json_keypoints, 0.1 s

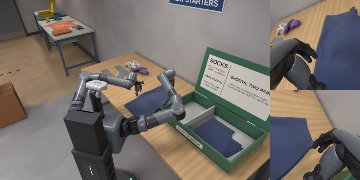R 623 -355 157, -8 0 -100, 100 1 -8, 64, tips 16 7 124, 27 87 125, 6 87 124, -16 87 121. L 521 -113 154, -7 -1 -100, -100 -4 7, 64, tips 17 -7 123, 27 -87 125, 6 -87 125, -16 -87 121. Base. Camera -734 -531 1076, 78 28 -56, 29 -95 -6
{"right": {"points": [633.3, -354.8, 276.4, 581.5, -355.3, 160.3, 665.1, -354.7, 153.3], "thumb": [16.5, 6.5, 123.5], "index": [27.2, 86.9, 124.6], "middle": [5.6, 87.0, 124.2], "ring": [-16.2, 87.2, 121.3]}, "left": {"points": [529.6, -111.5, 273.9, 479.2, -114.5, 157.3, 562.5, -111.3, 151.2], "thumb": [16.5, -6.7, 123.5], "index": [27.2, -86.7, 124.7], "middle": [5.6, -87.0, 124.5], "ring": [-16.2, -87.1, 121.2]}, "base": [0.0, 0.0, 0.000]}

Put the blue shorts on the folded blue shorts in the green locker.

{"right": {"points": [617.6, -344.9, 278.8, 568.3, -339.6, 161.7, 652.0, -348.6, 156.4], "thumb": [16.6, 6.2, 123.5], "index": [27.1, 87.1, 124.6], "middle": [5.6, 87.2, 124.2], "ring": [-16.0, 87.1, 121.3]}, "left": {"points": [556.9, -105.7, 274.6, 509.9, -101.6, 156.5, 593.6, -109.2, 152.9], "thumb": [16.6, -6.4, 123.5], "index": [27.1, -86.5, 124.7], "middle": [5.6, -86.9, 124.5], "ring": [-16.0, -86.5, 121.3]}}
